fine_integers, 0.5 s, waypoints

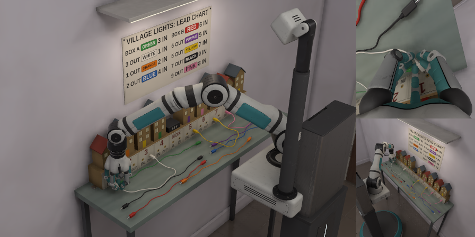R 540 461 900, 2 0 -100, 100 2 2, 18, tips 0 -16 146, 15 -5 147, 11 13 147, -11 13 147, -15 -5 147. Base. Camera -800 1597 2229, 58 -64 -50, -74 -67 1
53968,46076,90041,21882,22406,192,1818,0,-1646,14639,1489,-465,14661,1144,1317,14712,-1127,1323,14719,-1491,-492,14652,0,0,0

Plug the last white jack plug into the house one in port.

54816,46037,89841,21814,22131,491,404,0,-1647,14637,1577,-477,14711,-366,1002,14095,384,1100,14095,-1524,-502,14668,71,69,2
